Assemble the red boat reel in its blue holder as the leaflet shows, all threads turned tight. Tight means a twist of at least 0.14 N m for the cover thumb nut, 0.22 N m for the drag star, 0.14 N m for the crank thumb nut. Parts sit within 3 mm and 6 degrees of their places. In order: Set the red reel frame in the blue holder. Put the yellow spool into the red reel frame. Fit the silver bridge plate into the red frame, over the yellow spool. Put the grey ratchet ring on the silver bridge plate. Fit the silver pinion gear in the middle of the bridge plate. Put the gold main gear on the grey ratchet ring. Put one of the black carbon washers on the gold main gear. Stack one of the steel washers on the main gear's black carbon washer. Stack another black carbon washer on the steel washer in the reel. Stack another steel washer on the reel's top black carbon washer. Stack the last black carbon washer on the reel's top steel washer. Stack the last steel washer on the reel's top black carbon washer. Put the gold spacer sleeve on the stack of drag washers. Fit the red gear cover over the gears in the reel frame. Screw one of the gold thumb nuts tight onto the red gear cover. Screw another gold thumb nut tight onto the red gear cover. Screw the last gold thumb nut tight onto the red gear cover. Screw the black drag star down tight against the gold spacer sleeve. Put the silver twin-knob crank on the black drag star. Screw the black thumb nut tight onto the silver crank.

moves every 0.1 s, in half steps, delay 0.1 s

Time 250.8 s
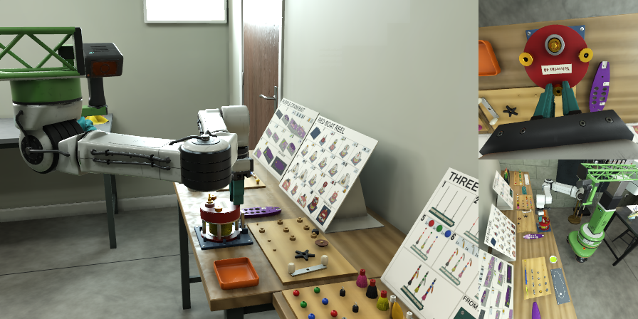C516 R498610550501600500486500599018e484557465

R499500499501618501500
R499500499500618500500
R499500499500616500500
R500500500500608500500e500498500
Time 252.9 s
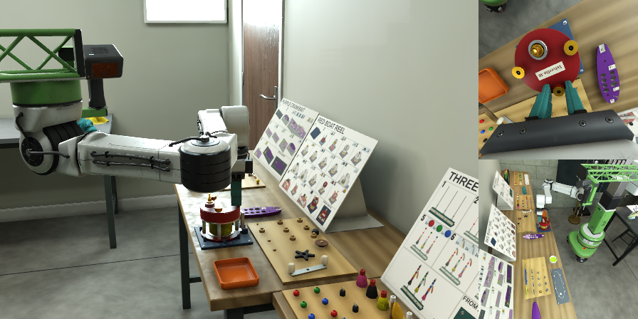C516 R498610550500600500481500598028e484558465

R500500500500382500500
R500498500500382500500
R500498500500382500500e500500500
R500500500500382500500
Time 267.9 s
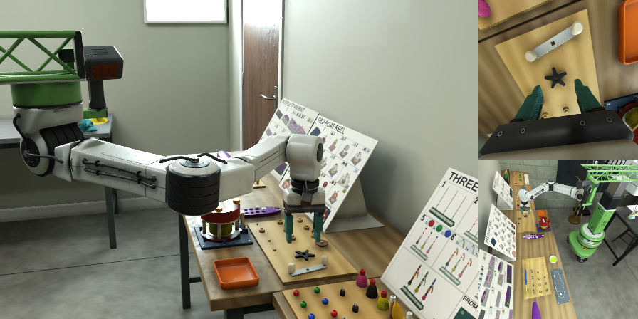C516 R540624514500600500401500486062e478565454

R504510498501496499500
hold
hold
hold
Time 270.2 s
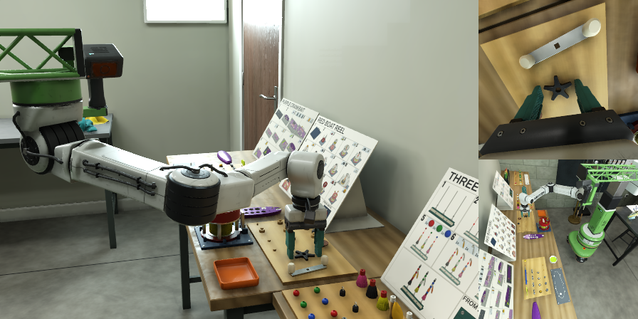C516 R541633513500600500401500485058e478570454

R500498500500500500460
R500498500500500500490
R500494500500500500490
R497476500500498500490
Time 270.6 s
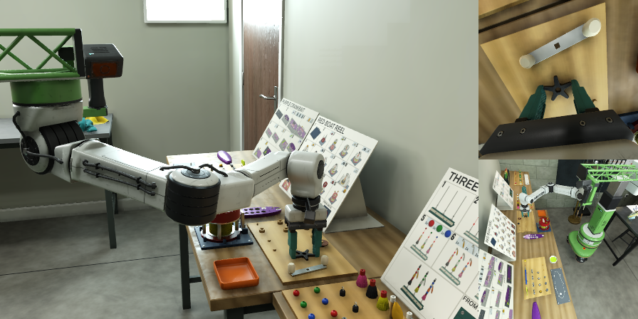C516 R541633513500600500401500485050e478570454

R492454503500492500500
R474434514500466500500e501460490
R453426525499438501500e496450483
R434428534499414501500e497454486
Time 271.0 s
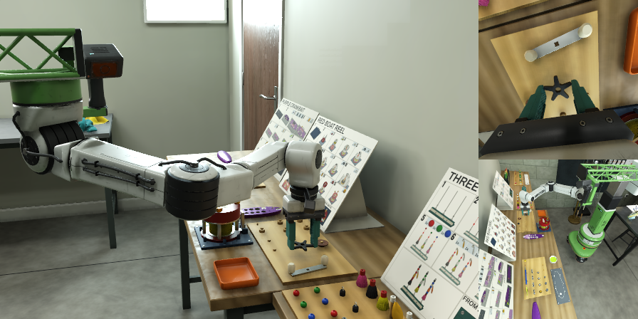C516 R537622515501600500405501469050e478562452

R423436540499400501500e494466486
R417442546500392500500e495470490
R414452546501390501500e498474496
R416456545500390503500e503478500
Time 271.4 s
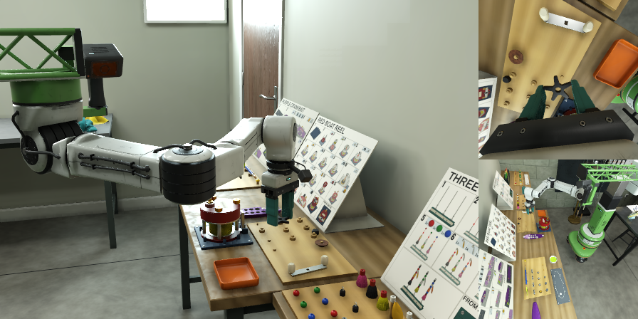C516 R521610524501600500448500414050e477556450

R416460545499390501500
R416464545499390501500
R416468545500390503500
R416472545500392503500e511486521
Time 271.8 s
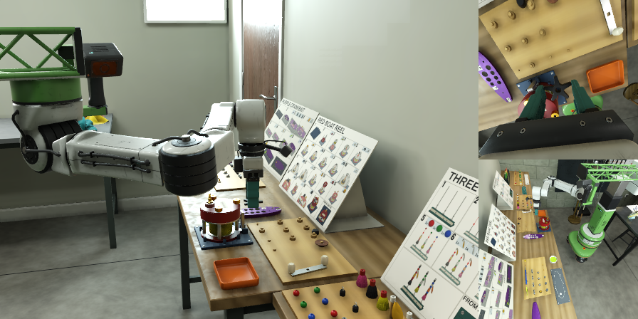C516 R504602533501600499524499403050e478553452

R416476545501392501500e512488525
R418484545500394500500e516496530
R424490542500400500500e516502530
R441502532500422503500e514510529
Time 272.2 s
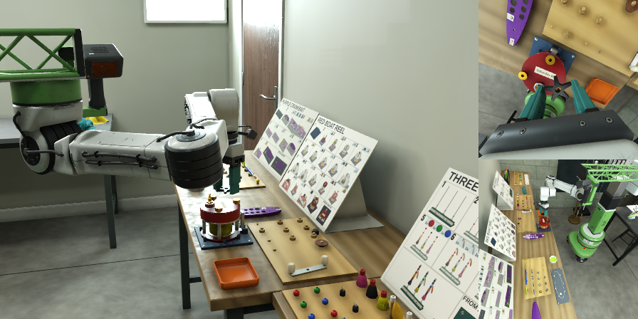C516 R487598542501600500585499448050e481552458

R458512522500446503500e509512519
R478514512500472500500e506512514
R490516505500488500500e503514506
R497508500e500506500
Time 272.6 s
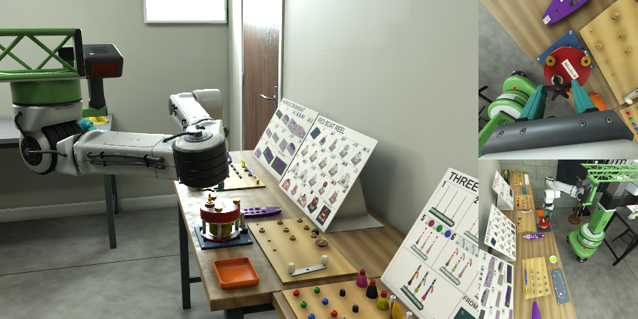C516 R479600546500600500598500479050e482554461

hold
hold
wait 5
R501502499
R501504499
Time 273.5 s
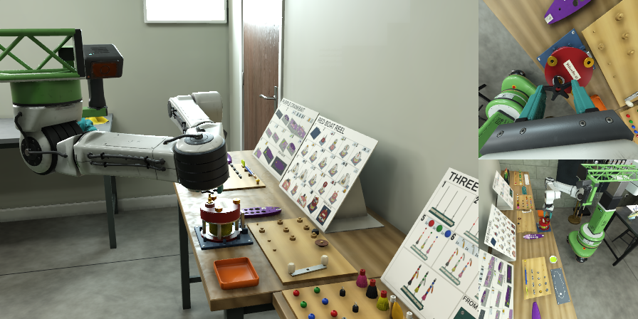C516 R479601546500600500598500480050e482554461

R501508499
R500510500
R500512500
R500510500
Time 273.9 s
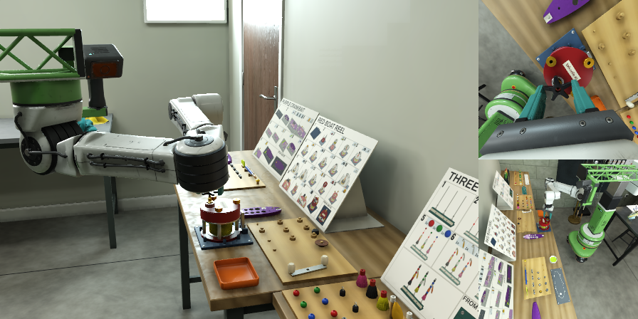C516 R479602546500600500598500480050e482556461

R500510500
R499510499
R499510499
R500512500
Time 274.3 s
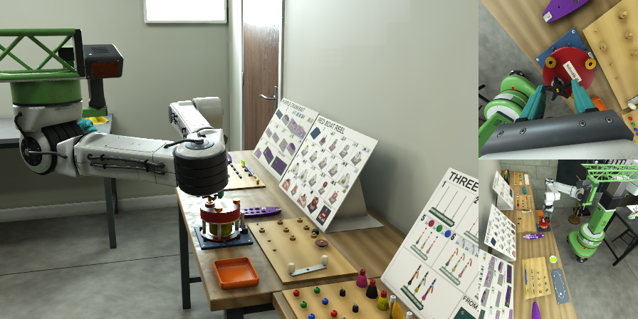C516 R479605545500600500598500480050e482558460

R500512500
R501508501
R500500500
hold
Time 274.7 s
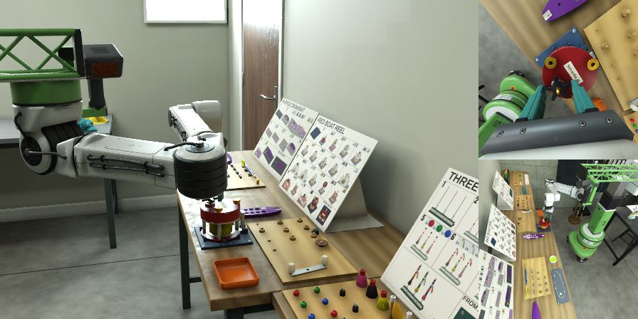C516 R479606545500600500598500480050e482559460

hold
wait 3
R501500501500508500500
R501500501500546500500
R501500501500590500500
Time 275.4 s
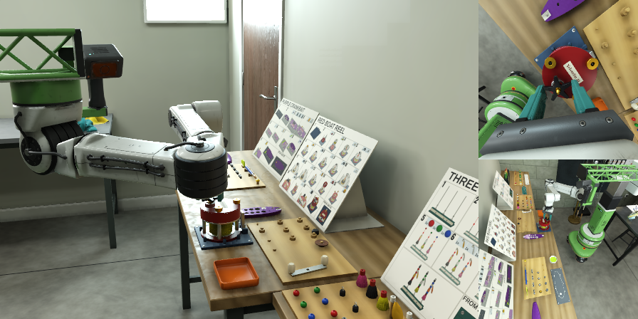C516 R479606545500600500595500468050e482558460

R501500501500614500500e500490500
R501500501500618500500
R501500501501618499500
R501500501501618499500e500488497
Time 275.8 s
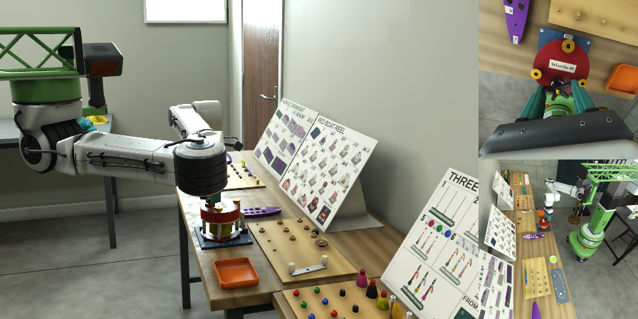C516 R479606546500600500542500409050e482557460

R501500501500618500500
R501500501500618500500
R503500500500618500500
R501500499501618499500e499490499
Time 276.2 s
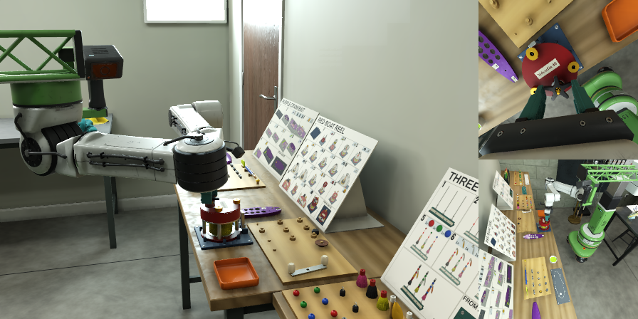C516 R479606546500600500461500408050e482555460

R501500499499620499500
R501500499499620499500
R500500500500618500500e498486496
R501500499500618500500
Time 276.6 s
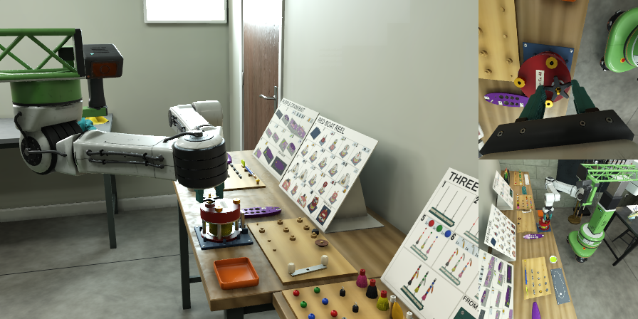C516 R479606546500600500405500469050e482553460

R501500499499618499500
R500500500499616499500
R500500500500616500500e499484499
R500500500500616500500
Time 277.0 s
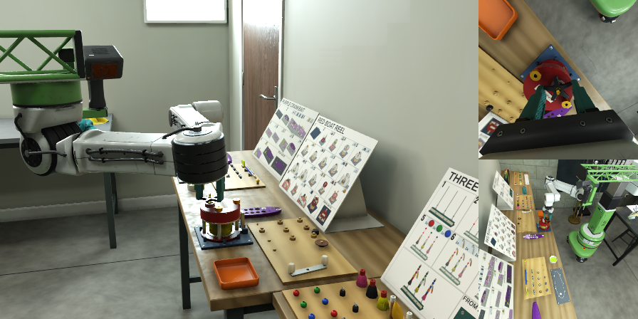C516 R479606546500600500413500550050e481550460

R499500499500618500500
R499500499500618500500
R499500499500616500500
R500500500500616500500e500486503
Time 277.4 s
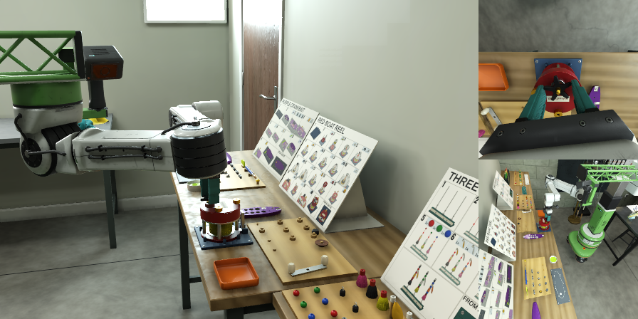C516 R479607546500600500479500598050e481548460

R500500500500616500500
R500500500500618500500e499482501
R500500500500618500500
R500500500500610500500
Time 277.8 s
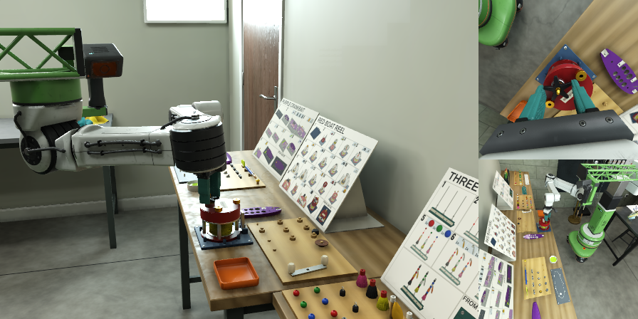C516 R479607546500600500559500581050e481545460

R500500500500570500500
hold
R500500500500504500500
hold
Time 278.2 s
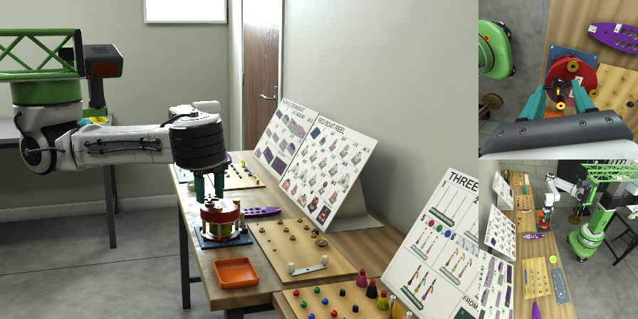C516 R479607546500600500581500559050e481545460

hold
R499500501500498500511
hold
R500500500500494500500
R500500500500484500500
R500498500500446500500e500500500
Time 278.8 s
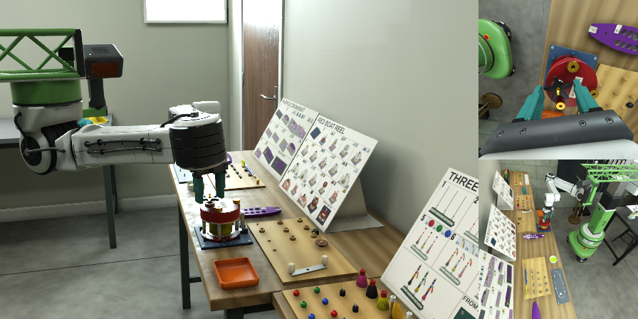C516 R479607546500600500579500562061e481545460

R500498500500406500500
R500498500500384500500
R500500500500380500500e501514501
R500500500500380500500
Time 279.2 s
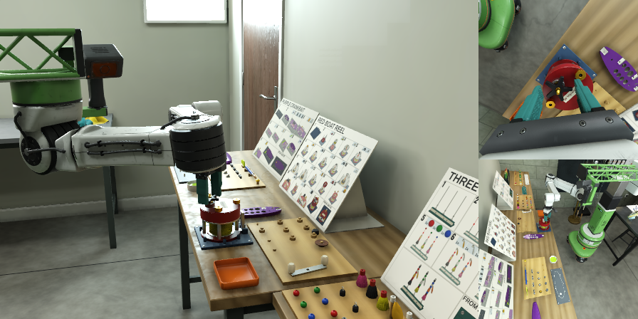C516 R479606546500600500524500597061e481547459

R500500500500380500500
R500500500499380499500e501508501
R497500500499380499500
R497500500500380500500
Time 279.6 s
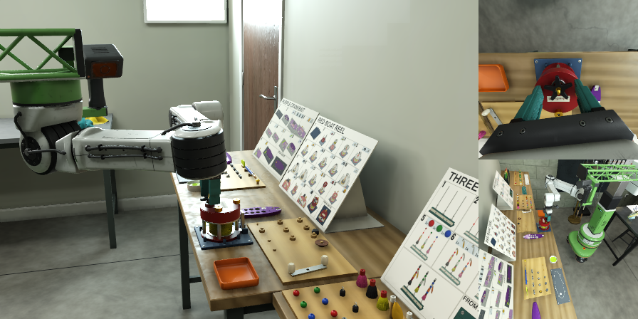C516 R479607546500600500451500587061e481549460

R500500500499380501500
R501498499500380500500e500506500
R500498500500380500500
R500500500500380500500
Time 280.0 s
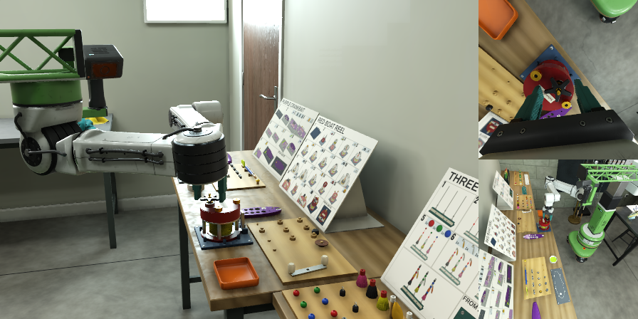C516 R479607546500600500402500519061e482551460

R499502501500380500500
R500500500500380500500e502506504
R500498500500380500500
R500498500500380500500
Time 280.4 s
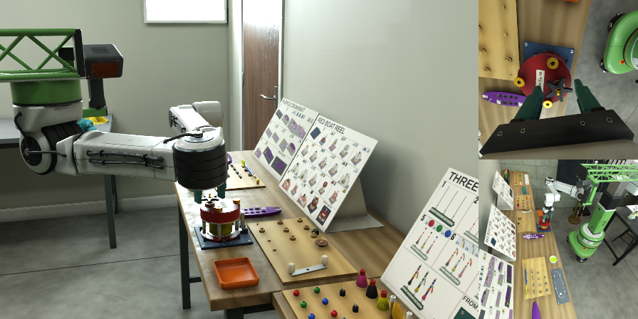C516 R479606546500600500428500430061e482554460

R499500499500380500500
R500498500500380500500e501506499
R500500500500380500500
R500500500500380500500
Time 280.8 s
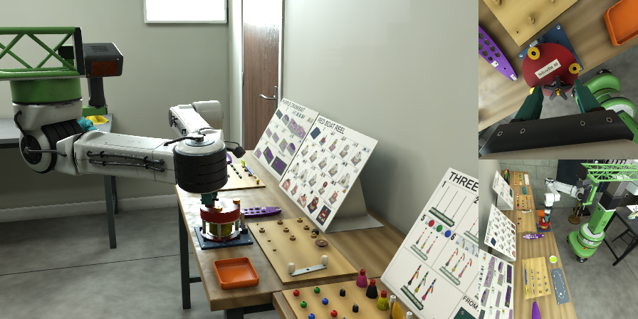C516 R479607546500600500506500400061e482556460

R500498500500380500500e501506499
R500500500500380500500
R500500500500380500500e500508497
R500498500500380500500
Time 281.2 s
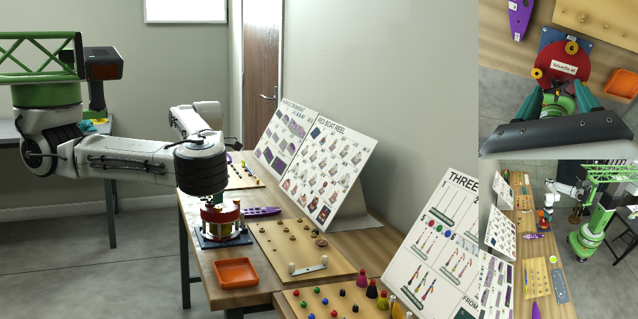C516 R479607546500600499580500440061e482558461

R500500500500388500500
R499502499500428500500
R500498500500470500500
R500498500
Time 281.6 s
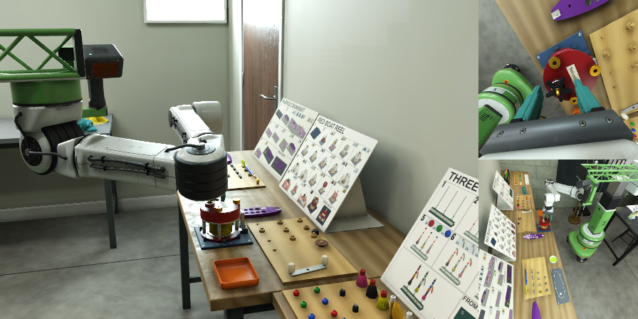C516 R479607546500600500600500500061e482560461

hold
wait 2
R500500500500502500460
R500500500500502500460
R500500500500502500460
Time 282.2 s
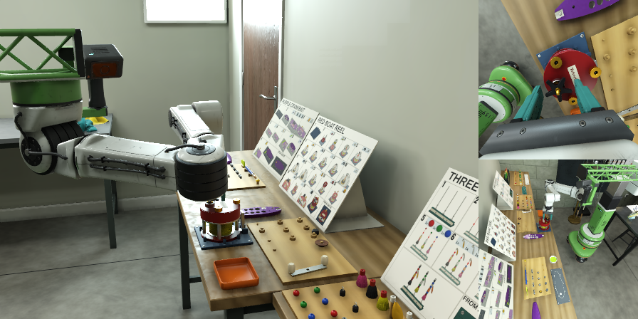C516 R479607546500600499600500500061e482560461

R499500499500504500500
R499500499500506500460
R500498500500516500490e500492497
R500498500500554500490
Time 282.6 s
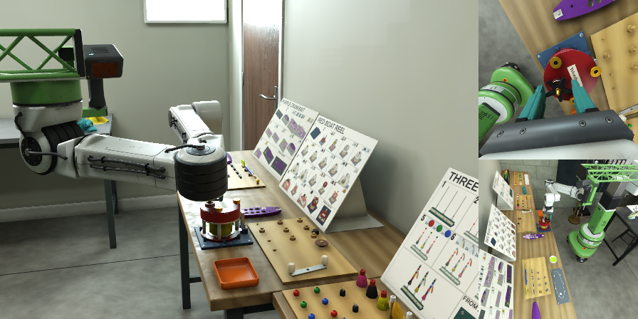C516 R479607546500600499600500494051e482559461

R500498500500594500490
R500498500500614500500e500490497
R500498500501618499500
R500500500501620499500
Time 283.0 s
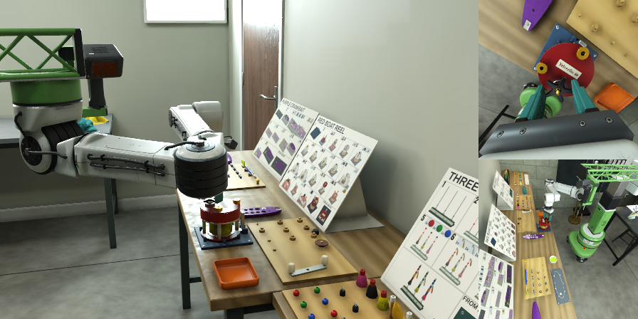C516 R479607546500600500570500428051e482558460

R500500500500620500500e500488497
R500500500500620500500
R500500500500622500500
R500500500500622500500e500490500
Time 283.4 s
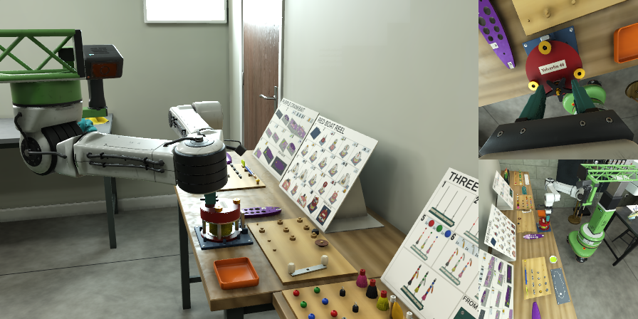C516 R479607546500600500491500400051e482556460

R500500500500620500500
R500500500500620500500
R500500500500620500500e500488503
R500500500500620500500
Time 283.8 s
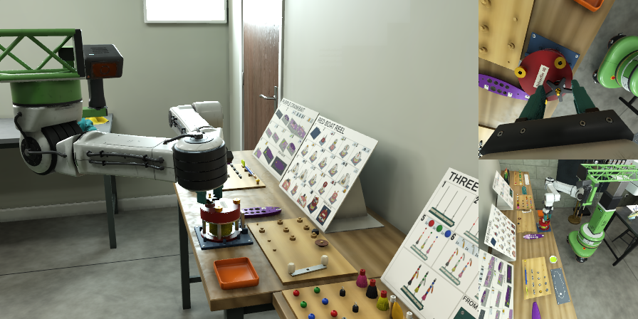C516 R479607546500600500425500434051e482555460

R500500500500620500500
R500500500500620500500e499484499
R500500500500620500500
R500500500500620500500
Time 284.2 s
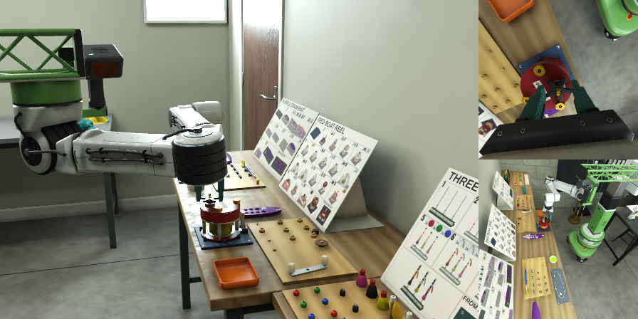C516 R479607546500600500401500514051e482552460

R500500500500620500500
R500500500500620500500
R500500500500620500500e499482499
R500500500500622500500
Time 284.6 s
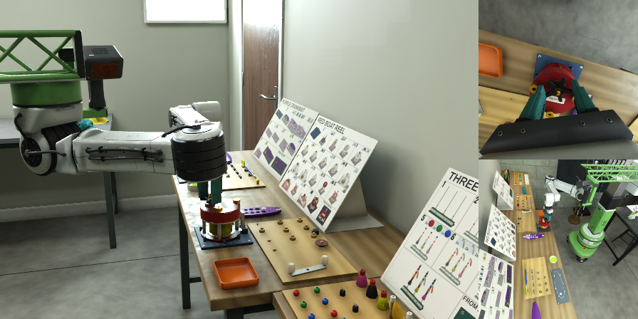C516 R479607546500600500455500589051e481549460

R500500500500622500500
R500498500500620500500
R500500500500620500500
R500500500500620500500e499482501
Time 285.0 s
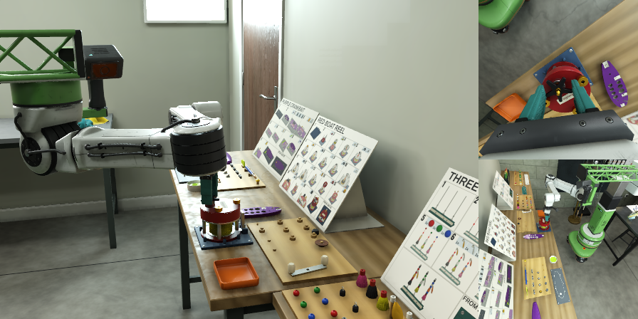C516 R479607546500600500529500596051e481547460

R500500500500612500500
R500500500500572500500
R500498500500530500500
hold
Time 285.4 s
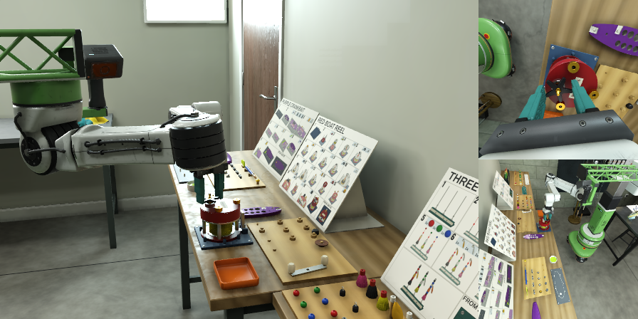C516 R479607546500600500581500559051e481545460

hold
R500498500500498500511
R500498500500496500500
R500498500500492500500
R500500500500484500500
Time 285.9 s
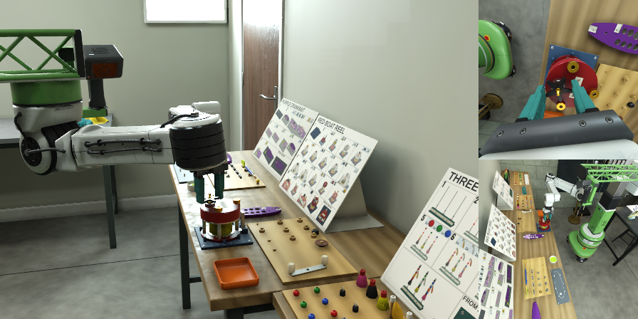C516 R479607546500600500580500560056e481545460

R500500500500448500500
R500500500500410500500
R500500500500390500500e501510501
R499500499500384500500
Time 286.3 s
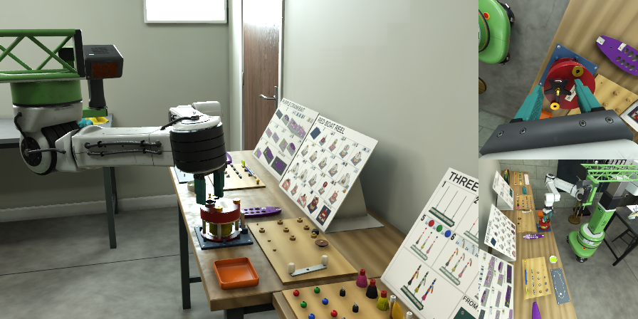C516 R479607546500600500546500589062e481547460

R499500499500384500500
R500500500500384500500e500506500
R500500500499384499500
R500498500499384499500
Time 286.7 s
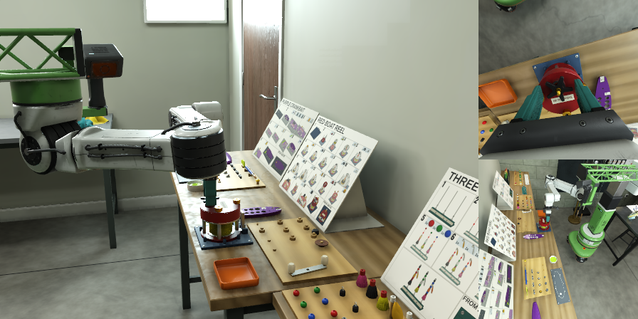C516 R479607546500600500465500594062e481549459

R500498500500384500500
R500500500499386501500
R500500500500386500500e500504500
R499500501500384500500
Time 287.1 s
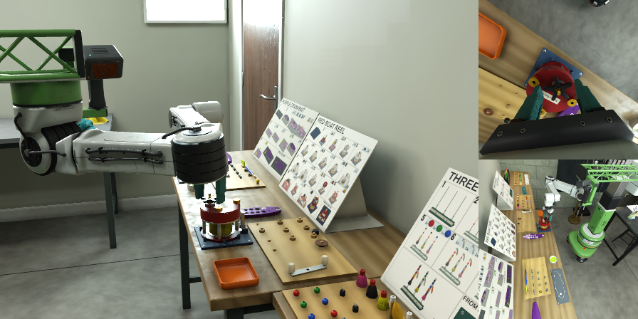C516 R479607546500600500407500538062e481552460

R499498499500384500500
R500500500500384500500
R500500500500384500500e502508504
R500500500500384500500
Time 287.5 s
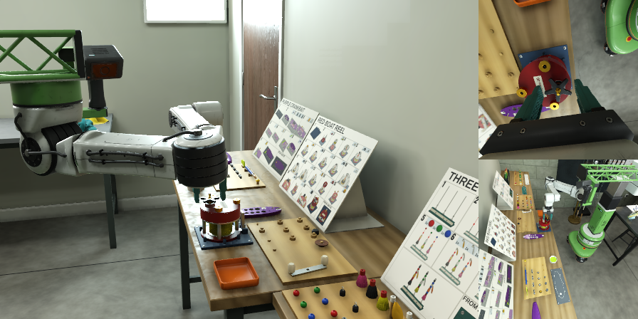C516 R479607546500600500410500457062e482554460

R500498500500386500500
R499500499500386500500
R500498500500384500500e501504499
R500500500500384500500
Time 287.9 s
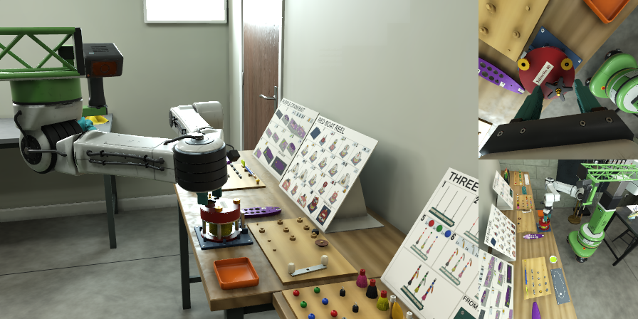C516 R479607546500600500470500404062e482556460

R500500500500384500500
R500498500501384499500e500506497
R500500500500384500500
R500500500500392500500
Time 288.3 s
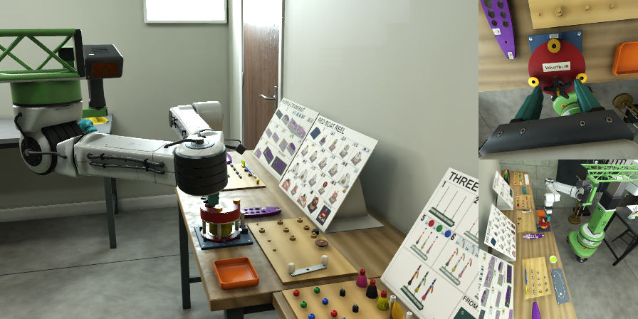C516 R479607546500600500551500414062e482557460

R500498500500432500500
R499498499500474500500
hold
R500500500500500500500
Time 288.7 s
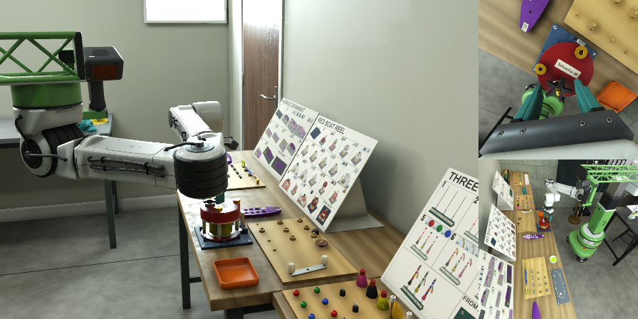C516 R479607546500600500581500441062e482558460

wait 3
R500500500500500500460
R500500500500502500460
R500500500500502500460
R500498500500502500500
R500498500500506500500
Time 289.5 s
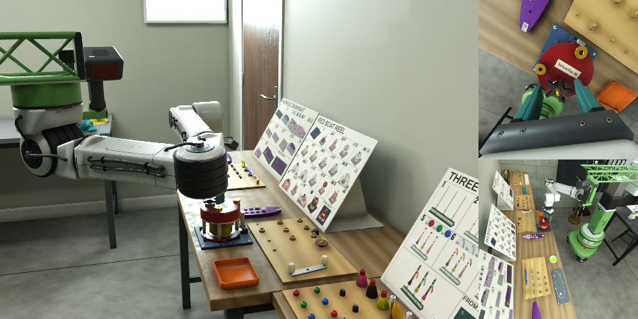C516 R479607546500600500581500441062e482559460

R500498500500516500460
R500500500500552500490
R500500500500590500490
R500500500500610500490e500488497
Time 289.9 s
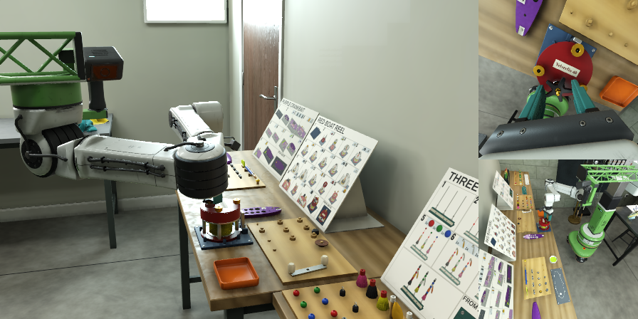C516 R479607546500600500563500422051e482558460

R500500500500616500500
R500500500500616500500
R500500500500616500500e498486496
R500500500500616500500
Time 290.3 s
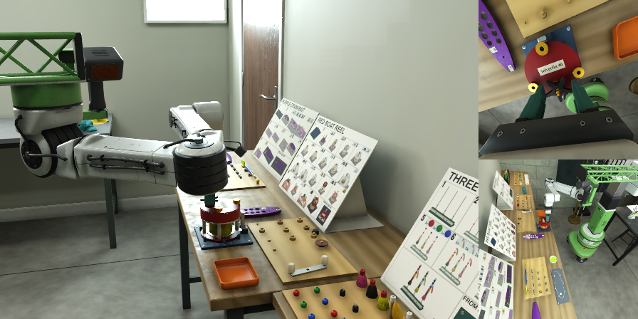C516 R479607546500600500486500401051e482556460

R500500500499616499500
R500500500499616499500
R500500500500616500500e499484499
R500500500500616500500
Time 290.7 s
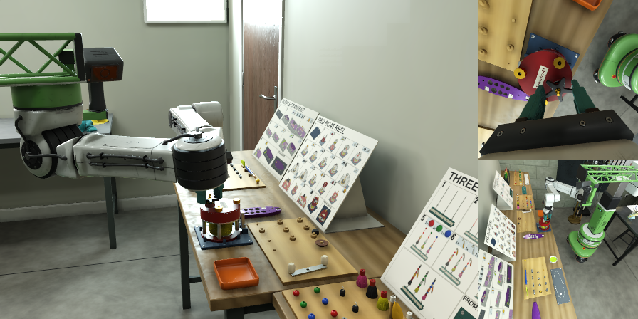C516 R479607546500600500424500435051e482554460

R500500500500614500500
R500500500500614500500
R500500500500616500500
R500500500500616500500e499480499
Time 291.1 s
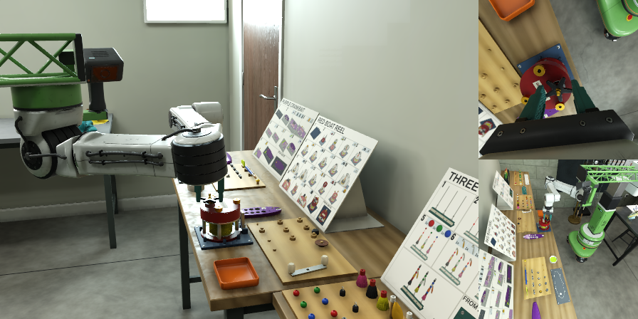C516 R479607546500600500403500522051e481551460

R500500500500616500500
R500500500500616500500
R500500500500616500500
R500500500500616500500e499484501
